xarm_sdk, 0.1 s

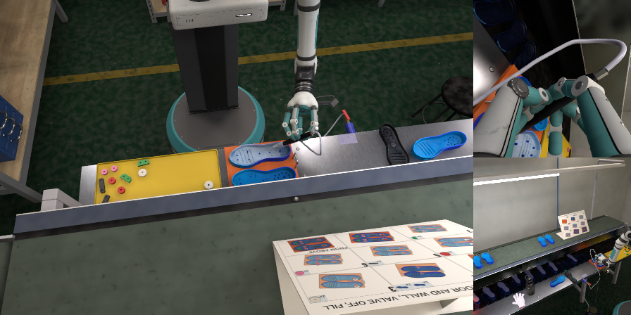R 576 258 153, 93 -24 -29, -14 -94 32, 16, tips 0 -10 139, 11 -10 140, 10 16 143, -6 18 143, -11 -9 141. Base. Camera 1037 -17 1035, -43 6 -90, 15 99 0
arm.set_servo_cartesian([576.1, 258.3, 152.7, 131.7, -64.5, 36.7])
arm.set_gripper_position(86)
arm.move_thumb(0.0, -10.2, 139.4)
arm.move_index(10.6, -10.4, 140.5)
arm.move_middle(9.6, 16.0, 142.7)
arm.move_ring(-6.1, 18.1, 143.3)
arm.move_little(-11.4, -9.1, 141.5)
base.move(0.0, 0.0, 0.0)

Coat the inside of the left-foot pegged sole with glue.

arm.set_servo_cartesian([586.5, 269.9, 157.5, 134.6, -65.4, 33.7])
arm.set_gripper_position(4)
arm.move_thumb(0.0, -2.1, 133.8)
arm.move_index(0.9, 16.6, 127.4)
arm.move_middle(5.9, -15.7, 120.9)
arm.move_ring(-8.5, -16.5, 122.6)
arm.move_little(-0.5, 8.8, 131.4)
base.move(0.0, 0.1, 0.0)
